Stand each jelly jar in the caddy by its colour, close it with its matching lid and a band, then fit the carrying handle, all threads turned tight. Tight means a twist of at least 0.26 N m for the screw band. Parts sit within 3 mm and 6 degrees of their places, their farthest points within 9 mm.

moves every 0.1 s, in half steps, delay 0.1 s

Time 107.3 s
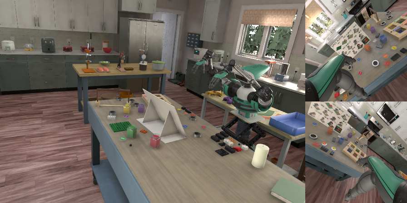C520 R626614793500600500406500466096t515488623i521606624m504606625r487607622l472604602e679622857 L637617679500600500594500534096t515512623i521394624m504394625r487393622l472396602e722613648

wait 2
R500502500e503496503 L500502500e502496499
Re507492506 Le506492495
Re507488511 Le508486494
Re509484511 Le510482495
Re512480514 Le511478493
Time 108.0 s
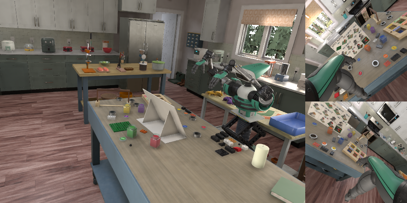C520 R626614793500600500406500466096t515488623i521606624m504606625r487607622l472604602e680621858 L637616679500600500594500534096t515512623i521394624m504394625r487393622l472396602e723612647

Re514478515 L500504500e513478491
Re516474515 Le515472492
Re514476515 Le512474493
Re514474515 Le512472493
Re514474515 Le512472493
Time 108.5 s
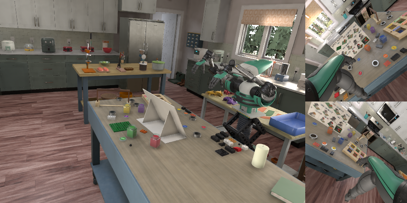C520 R626614793500600500406500466096t515488623i521606624m504606625r487607622l472604602e685614863 L637617679499600500594500534096t515512623i521394624m504394625r487393622l472396602e727604645

Re515474513 L501500498e512472493
Re514476510 Le510476495
R500500500e512478510 Le507478496
Re508482507 L500500500e507482496
R500498500e507486506 L500498500e505484497
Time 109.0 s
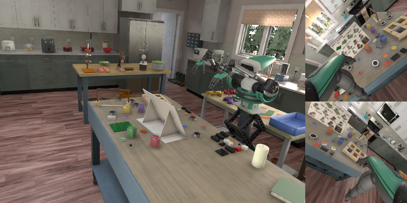C520 R626614793500600500406500466096t515488623i521606624m504606625r487607622l472604602e687609865 L637617679500600500594500534096t515512623i521394624m504394625r487393622l472396602e729599644

R502498501e503492503 Le502490499
Re500496500
hold
hold
hold
